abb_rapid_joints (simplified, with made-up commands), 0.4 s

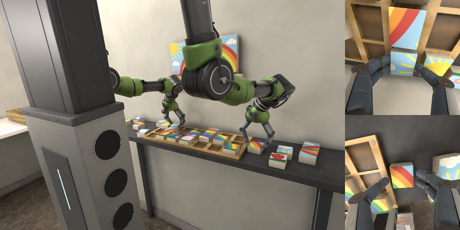R joints 22 1 82 38 -96 73, 438 -293 41, 0 0 -100, -9 -100 0, 57, tips 0 -38 146, 12 37 147, -12 37 147. L joints -19 2 82 -34 -87 -64, 495 138 45, 20 -12 -97, 0 99 -12, 45, tips 0 31 145, 12 -30 147, -12 -30 146. Torso joints 816. Base. Camera -329 -454 408, 77 57 -29, 57 -82 -10
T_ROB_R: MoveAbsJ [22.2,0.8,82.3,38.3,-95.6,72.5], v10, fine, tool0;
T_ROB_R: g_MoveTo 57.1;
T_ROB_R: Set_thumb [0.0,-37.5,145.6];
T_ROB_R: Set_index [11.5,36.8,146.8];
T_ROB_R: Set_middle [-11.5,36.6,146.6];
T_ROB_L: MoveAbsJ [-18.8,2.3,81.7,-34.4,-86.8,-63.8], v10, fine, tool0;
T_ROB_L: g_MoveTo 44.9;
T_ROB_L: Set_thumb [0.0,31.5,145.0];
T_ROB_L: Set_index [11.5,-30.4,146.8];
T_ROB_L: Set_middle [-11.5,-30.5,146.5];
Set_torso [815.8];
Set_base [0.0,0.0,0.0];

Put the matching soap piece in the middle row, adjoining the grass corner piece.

T_ROB_R: MoveAbsJ [22.2,1.1,80.3,38.2,-94.2,71.4], v30, fine, tool0;
T_ROB_R: g_MoveTo 58.0;
T_ROB_R: Set_thumb [0.0,-37.9,145.6];
T_ROB_R: Set_index [11.5,37.3,146.8];
T_ROB_R: Set_middle [-11.5,37.5,146.6];
T_ROB_L: MoveAbsJ [-20.9,8.3,72.4,-37.6,-91.7,-64.4], v100, fine, tool0;
T_ROB_L: g_MoveTo 29.9;
T_ROB_L: Set_thumb [0.0,18.8,143.0];
T_ROB_L: Set_index [11.5,-18.1,144.0];
T_ROB_L: Set_middle [-11.5,-19.6,143.8];
Set_base [0.1,0.0,0.0];
